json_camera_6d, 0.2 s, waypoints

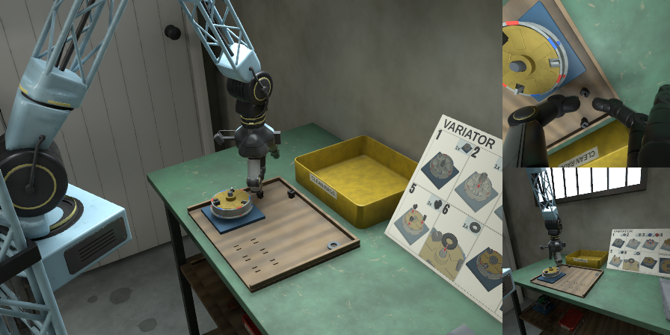R 21 41 1393, 9 85 53, 15 -53 83, 18, tips 0 -22 158, 30 123 158, 0 20 160, -30 125 157. Camera 759, -9 -87 -48
{"arm": {"position": [0.021, 0.041, 1.393], "rotation": [-0.984, -0.007, 0.178, 0.155, -0.534, 0.831], "gripper": 0.018, "thumb": [0.000, -0.022, 0.158], "index": [0.030, 0.123, 0.158], "middle": [0.000, 0.020, 0.160], "ring": [-0.030, 0.125, 0.157]}}

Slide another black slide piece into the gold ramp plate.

{"arm": {"position": [0.022, 0.048, 1.396], "rotation": [-0.979, -0.020, 0.201, 0.180, -0.534, 0.826], "gripper": 0.019, "thumb": [0.000, -0.022, 0.158], "index": [0.030, 0.125, 0.156], "middle": [0.000, 0.020, 0.160], "ring": [-0.030, 0.124, 0.158]}}
